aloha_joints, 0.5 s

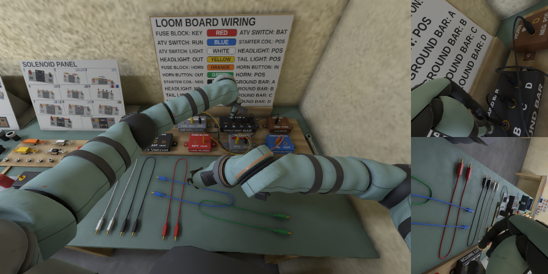R joints 70 30 -66 128 67 -76 -14, 346 90 146, 71 26 -65, -54 80 -27, 12, tips 14 22 90, 14 57 91, 6 36 63. L joints 74 21 -53 56 65 -72 50, 666 42 85, 2 5 -100, -95 31 0, 0, tips 13 -31 105, 13 -48 106, 5 -38 53. Torso joints 279. Base. Head 14 43. Camera 120 20 545, 64 18 -74, 24 -97 -2
[1.299, 0.374, -0.934, 0.983, 1.133, -1.253, 0.867, 0.00, 0.013, -0.031, 0.105, 0.013, -0.048, 0.106, 0.005, -0.038, 0.053, 1.221, 0.523, -1.156, 2.239, 1.168, -1.329, -0.244, 0.15, 0.014, 0.022, 0.090, 0.014, 0.057, 0.091, 0.006, 0.036, 0.063, 0.279, 0.000, 0.000, 0.000, 0.243, 0.751]

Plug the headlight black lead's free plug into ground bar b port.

[1.297, 0.378, -0.929, 0.965, 1.137, -1.237, 0.840, 0.00, 0.014, -0.049, 0.098, 0.016, -0.031, 0.099, 0.005, -0.037, 0.053, 1.221, 0.523, -1.156, 2.239, 1.168, -1.329, -0.244, 0.15, 0.014, 0.022, 0.090, 0.014, 0.057, 0.091, 0.005, 0.037, 0.063, 0.279, 0.000, 0.000, 0.000, 0.242, 0.751]
